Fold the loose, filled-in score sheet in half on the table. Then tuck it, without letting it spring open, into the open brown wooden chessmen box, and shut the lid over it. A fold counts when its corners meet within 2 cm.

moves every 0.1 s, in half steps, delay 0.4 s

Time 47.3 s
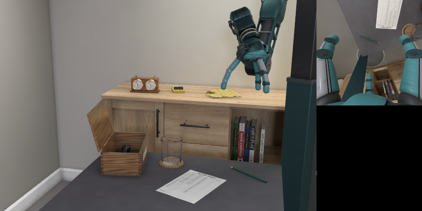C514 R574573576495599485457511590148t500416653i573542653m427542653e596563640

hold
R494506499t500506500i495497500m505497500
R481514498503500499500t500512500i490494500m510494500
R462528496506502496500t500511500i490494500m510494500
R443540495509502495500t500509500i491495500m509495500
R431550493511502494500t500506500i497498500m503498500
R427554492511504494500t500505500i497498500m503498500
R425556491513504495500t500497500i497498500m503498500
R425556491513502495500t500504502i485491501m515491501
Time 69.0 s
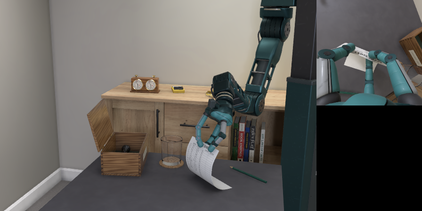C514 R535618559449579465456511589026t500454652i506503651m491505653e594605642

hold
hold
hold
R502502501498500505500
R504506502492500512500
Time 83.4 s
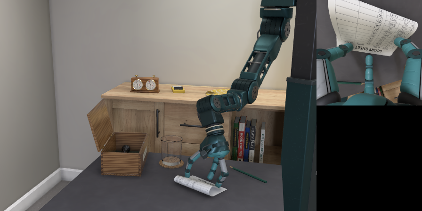C514 R541648564490599511452486587071t500449649i563536653m493504652e580587625

R499506502501500498500t500499501
hold
Rt500499502
hold
R499504502499502497500
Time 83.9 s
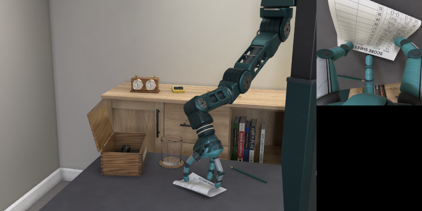C514 R540648564504599510451493587071t500449653i563536653m493504652e572576622

R498502504492502494500
R496496505485502489500
R496492505481504483500
R494492504480508480500
R493492501480510480500
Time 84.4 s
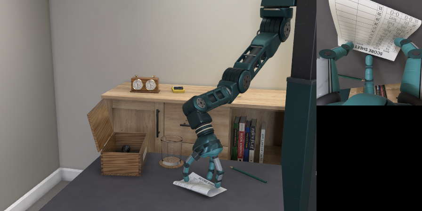C514 R540648564506599508451496587071t500449654i563536652m493504652e571576622

R493492501482512481500
R494492499484514482500i501501500
R496496500489512484500i502501500
R497498501493506490500
Ri503502500
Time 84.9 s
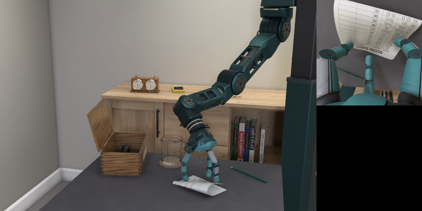C514 R539645564520597490458518589071t500448655i562536652m493504652e568579628

R502504501499502497500
Ri504502500
Ri504502500
R500500500500500500500
Ri504502499
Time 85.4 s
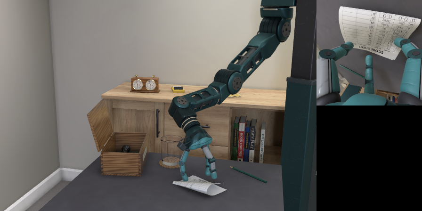C514 R538644563528594481465528590071t500448655i563536653m493504652e565579631

R500502500i502501498
R500502500i500500498
hold
Ri497498499
R502502501499500497500i498499501
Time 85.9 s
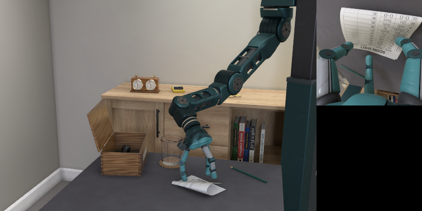C514 R538643563527594481466528590073t500448655i565538652m493504652e566579631

R502502501500500496500
R501502503i500500502
Ri499499502
Ri499499502
hold
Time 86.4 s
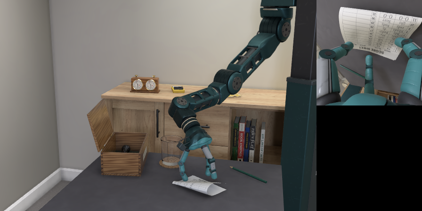C514 R538644563528594481466529590072t500448655i563537651m493504652e565579631

R504506502t500489498m494503500
Ri501500500
Rt500492498i502501499m490505502
Ri502501498m486508505
Ri503502498m486508505
Ri503502498m486508504
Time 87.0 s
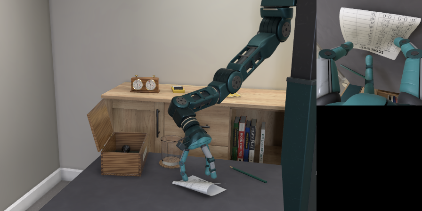C514 R538643563528594481466529590076t500443654i562536654m491505652e565578631

Ri503502499m486508503
Ri503502500m485508502
Ri502501501m485509501
Ri500500502m485509500
Ri499499502m485509499
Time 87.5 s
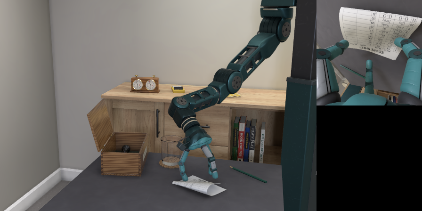C514 R538644563528594481466529590093t500438652i563536652m474515658e565578631

Rm485509498
Rm485509497
R504506502501502498500i501500500m485509496
R503506499499506497500i502501499m485508495
R502506496497512497500m486508494
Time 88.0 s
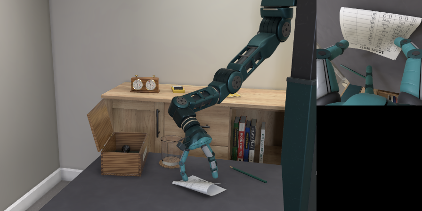C514 R538643563528594481466529590111t500438652i563536653m450529659e565578631

R501504494495518496500i503502498m488507494
R501504492494524495500i504502498m489506494
R500502491494528495500i504503498
R498502490495530498500t500501500
R497504488499530497500t500502500i503502500
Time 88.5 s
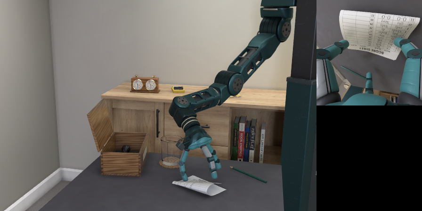C514 R538643562527594479470529591127t500438652i562536653m430541654e567581632

R496504485503528497500t500503500i501501502
R497506483507526499500t500503500i498499503
R498510484513524501500t500502499i497498503
R502514486518516504500t500502499i495497502
R504518486524510506500i494497501
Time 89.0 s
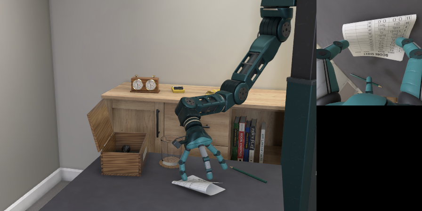C514 R537643559522592468496533594136t500439652i565538651m419547648e574591636

R506520487526506505500i496497500
R505520489528506506500i498499499
R503518488526506505500i500500498
R502516490524506504500
R501512492518506504500t500499500i501500500
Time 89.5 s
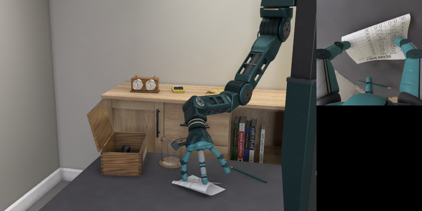C514 R536645555513597478509521597132t500443651i563537654m419547648e576590632

R502508496512504503500
hold
R500502500
R500502500500500500500
hold
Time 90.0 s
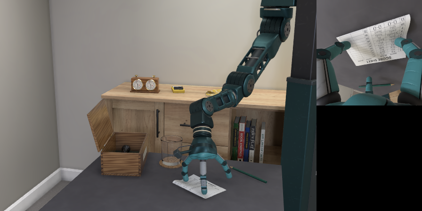C514 R536648553507600500514499599132t500443651i563536651m419547648e575579621

R500502500
hold
hold
hold
R500500500e501516503
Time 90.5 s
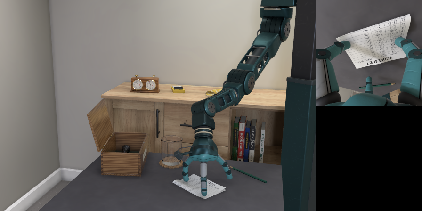C514 R536649553506600503514496599133t500442651i564537652m419547648e575577619

Re502528505
Re502534505
Re502536505
Re500540504
Re501542503
Re499542502
Re498540499
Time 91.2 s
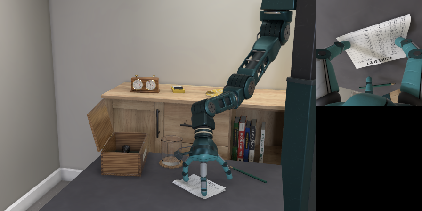C514 R536649553506600503514496599133t500442651i564537652m419547648e576581620

Re498538499
Re496536498
Re496534498
Re496530498
Re496524498
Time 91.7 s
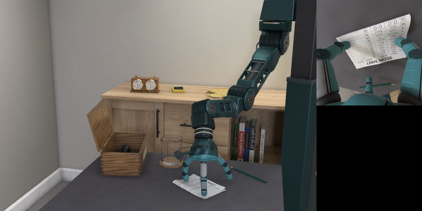C514 R536649553506600503514496599133t500442651i564537652m419547648e576593620

R500502500e496518498
Re496512498
hold
hold
hold
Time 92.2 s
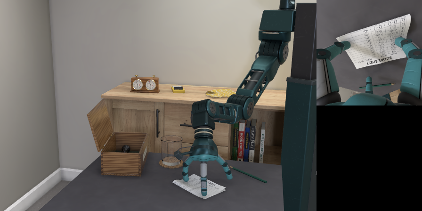C514 R536649553506600503514496599133t500442651i564537652m419547648e576601620

hold
R501500498505500502500
R502496496511498505500
R502494495518498508500
R501490492525496513500
R499490493525490513500
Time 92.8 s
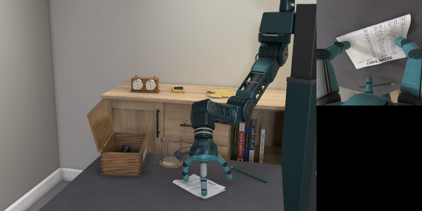C514 R536649553506600503514496599133t500442651i564537652m419547648e575603619

R495494496518482513500
R489498500508474508500t500500501
R487502501499470502500t500501500
R488504503495476498500t500504499
R494504504496488498500t500505498
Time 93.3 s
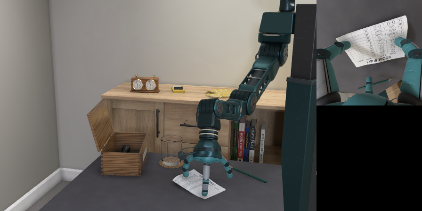C514 R536647552497598519511481598133t500443651i563537652m419547648e577594612

R497502501
Rt500499500
Rt500496501
R499500502498498499500t500495502
R495502502495492498500t500495502
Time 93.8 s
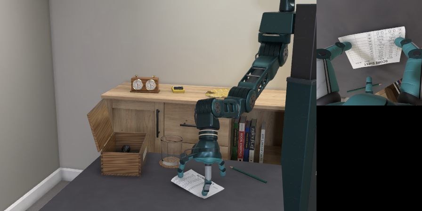C514 R533647552490598519492480598130t500446650i563537652m419547648e575592612

R492506503490488493500
R491510505483490488500t500498500
R493514506481494485500t500501499
R495512506484496486500
R498508505490498489500t500501500
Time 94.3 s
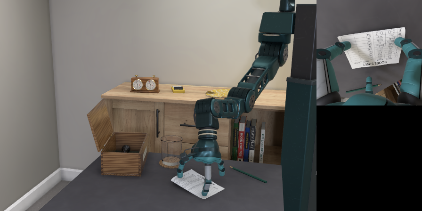C514 R533647552490598517489482598132t500443652i563537652m419547648e575593613

R499504502
hold
Rt500499500
hold
R500498500
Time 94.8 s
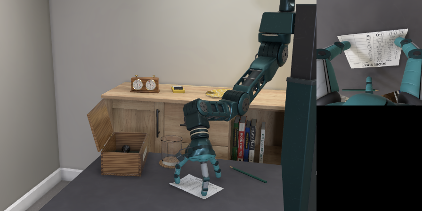C514 R531649553501600502483498598132t500443651i563537652m419547648e571597619

R500486500
R498474499
R491470496503496499500
R486478492504494495500
R484496491504494495500
R489512495503496497500
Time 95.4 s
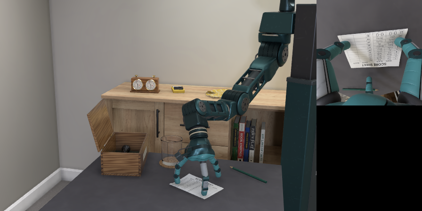C514 R531648553502600502483498598133t500442651i563537652m419547648e570596619

hold
hold
R500500500
hold
hold
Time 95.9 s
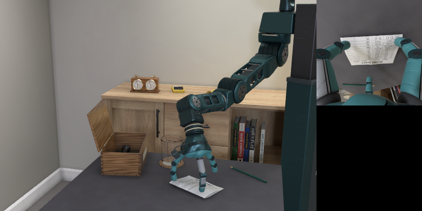C514 R528645552504600506479495598133t500442651i563537652m419547648e566582615

R498510499
R500516500
R500512500e492470494
hold
hold
hold
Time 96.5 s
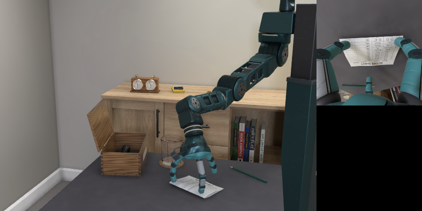C514 R528647551504600505479496598133t500442651i563537652m419547648e566580615

hold
R499502502
R501506503
R501508503
R502508501
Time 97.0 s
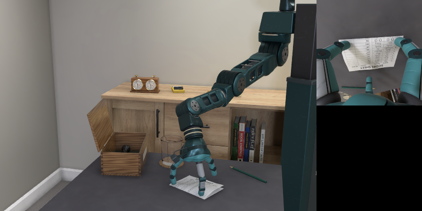C514 R528648551504600505479496598133t500442651i563537652m419547648e565577614

R501508503
R501508503t500502500
Rt500504500
R501508503503500499500t500503500
Rt500504500
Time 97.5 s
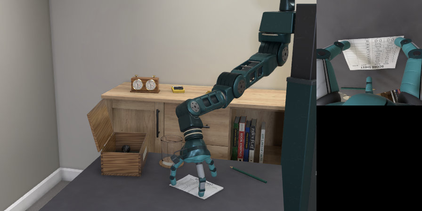C514 R528649552504600505479496598133t500442651i563537652m419547648e565579614

Rt500505500
Rt500506500
Rt500501501
Rt500497501e497484497
Rt500495501
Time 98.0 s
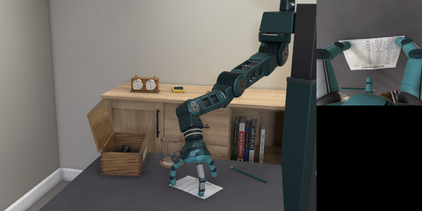C514 R528649551504600504479496598132t500444651i564537652m419547648e565578614

R503508503t500494501i498499501
Rt500493501i486492502
Rt500504500i486492502
Rt500520499i486492502
Ri488493501
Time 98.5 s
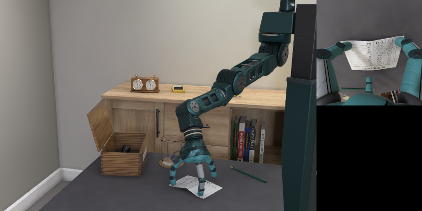C514 R528649552504600504479497598131t500445651i564537652m419547648e565576614

Ri486492500
Ri486492500
Ri486492500
Ri486492499
Ri486492498
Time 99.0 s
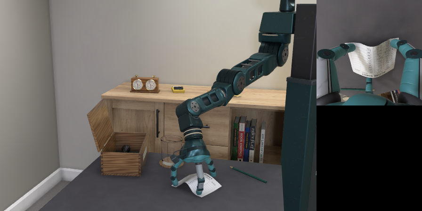C514 R527649551503600505479496598116t500458651i555532653m419547648e565576614

Ri486492498
Ri489493498
hold
hold
R500496500i498499500e502510505
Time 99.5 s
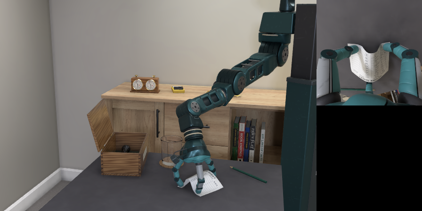C514 R528649551503600505479495598100t500463650i538522652m419547648e565576614

R502488501t500501500e505524504
R504472502t500501500
R505456504
R504448506
R504444506
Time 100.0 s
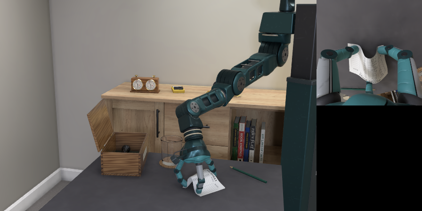C514 R528649551504600505479496598091t500463650i528516650m419547648e565577614

R503450503
R503460503
R502476501
hold
R500500500
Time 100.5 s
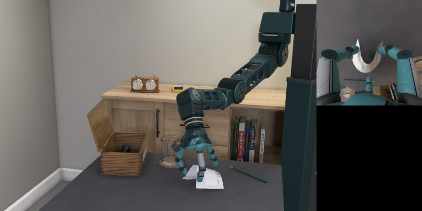C514 R529638552504600505479496598090t500464650i527516650m419547648e566585616

hold
Rm494504496
Rm487508491
Rm487507490
Rm488507490
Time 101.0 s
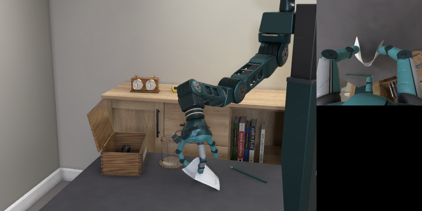C514 R529632553504600506479495598090t500464650i527516650m419547648e566584615

Rm492504493
hold
hold
hold
hold
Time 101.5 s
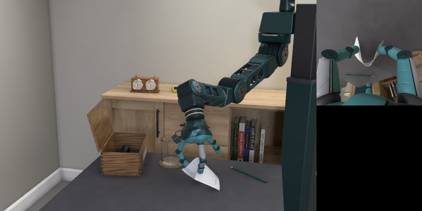C514 R529633553504600506479495598103t500464650i527516650m403556636e566584615

hold
R502484501497504501500
R503468499497508503500
R503458499496512505500
R502456501496514505500
R498458510497516507500
R491462516497520507500
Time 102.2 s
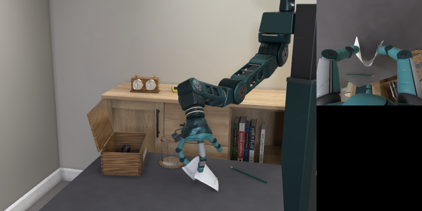C514 R529630553504600504481497598104t500464650i527516650m401557634e566585616

R484472526498524505500
R477478531498526505500
R473482536499528508500
R470484539499528508500
R469484541499528506500
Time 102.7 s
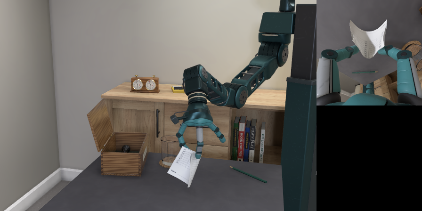C514 R527619555498600500498500600104t500464650i527516650m401557634e568590617

R471484542499528506500
R468484543499530506500
R466488546499528506500
R462490551499526506500
R459490554499524506500
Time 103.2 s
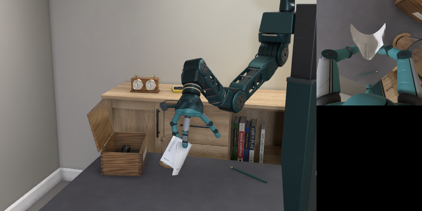C514 R519614566491600500524502597104t500464650i527516650m401557634e567595622

R459494554499520506500
R460500555500516504500
R460502555501512503500
R460502550500508500500
R466502542500506500500
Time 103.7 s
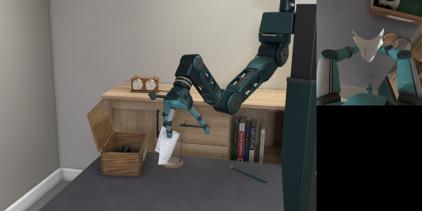C514 R509612579486599501546505589104t500464650i527516650m401557634e563598627

R475500532501506503500
R488500517
hold
R500500500
hold
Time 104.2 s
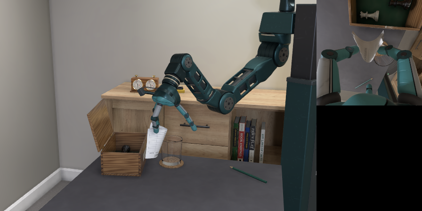C514 R500612591485599503553506585104t500464650i527516650m401557634e559599634

hold
R487500505
R472500509
R459500513
R455500513498500499500
R455502513
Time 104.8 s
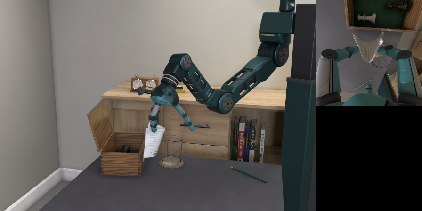C514 R499612592484599503553506585104t500464650i527516650m401557634e559599634

R457504514
R455504513
R455508513
R455512513499498502500
R458514510
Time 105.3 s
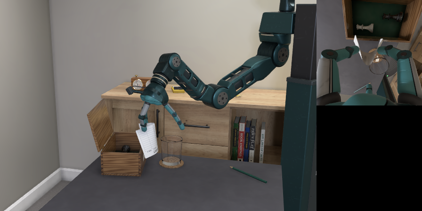C514 R489613595485599503553506585104t500464650i527516650m401557634e554594636

R460516511501498503500
R465522511500498504500
R467526510500498504500
R469526510500498504500
R472524509499498506500
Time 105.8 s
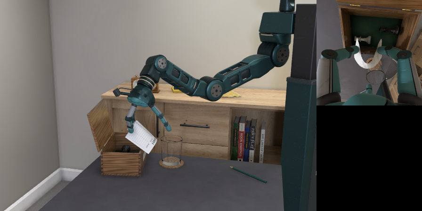C514 R476616599485599502552506585104t500464650i527516650m401557634e548585640

R476528509499498506500
R481528509499498506500
R483528508499498506500
R483526508
R483522508500500504500
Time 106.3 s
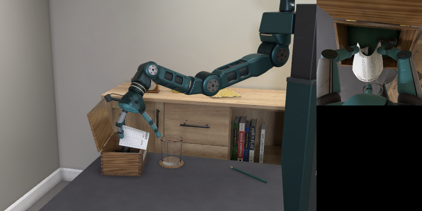C514 R469622601481598503551507586104t500464650i527516650m401557634e546583642

R485516509500500504500
R488514508
R492506503499500502500
hold
hold
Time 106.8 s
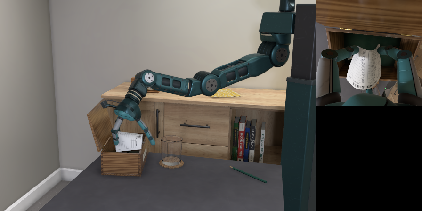C514 R463629603476597502549510587104t500464650i527516650m401557634e545583644

hold
hold
Rt500480502i513507502
hold
Ri514508502
